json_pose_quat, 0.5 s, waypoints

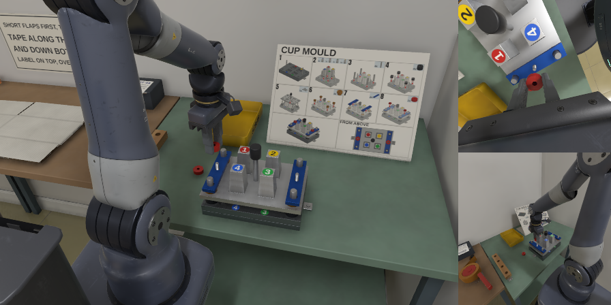R 375 -44 162, 0 0 -100, -97 26 -1, 28. Base. Camera -297 -297 681, 76 24 -61, 27 -96 -5
{"arm": {"position": [0.375, -0.044, 0.162], "rotation": [0.001, -0.610, 0.793, -0.003], "gripper": 0.028}, "base": [0.000, 0.000, 0.000]}

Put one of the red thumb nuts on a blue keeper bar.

{"arm": {"position": [0.374, -0.047, 0.127], "gripper": 0.018}}
